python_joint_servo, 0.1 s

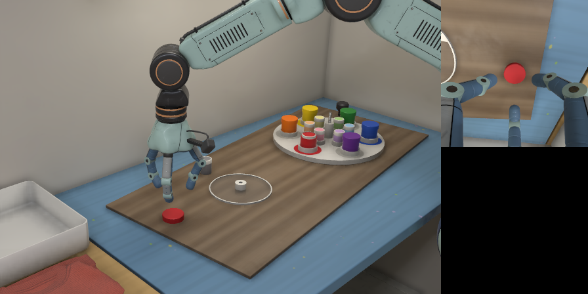R joints -37 47 65 -7 59 -23, 485 386 81, 0 0 -100, 45 89 0, 58, tips 0 -37 146, 32 18 146, -32 18 146. Torso joints 230. Base. Camera -228 1122 628, 57 -71 -41, -78 -63 1
arm.servo_j([-0.652, 0.829, 1.138, -0.118, 1.038, -0.398])
arm.gripper.move(0.058)
arm.move_thumb(0.000, -0.037, 0.146)
arm.move_index(0.032, 0.018, 0.146)
arm.move_middle(-0.032, 0.018, 0.146)
torso.move(0.230)
base.move(0.000, 0.000, 0.000)

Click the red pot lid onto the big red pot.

arm.servo_j([-0.649, 0.850, 1.142, -0.119, 1.012, -0.399])
arm.move_index(0.032, 0.019, 0.146)
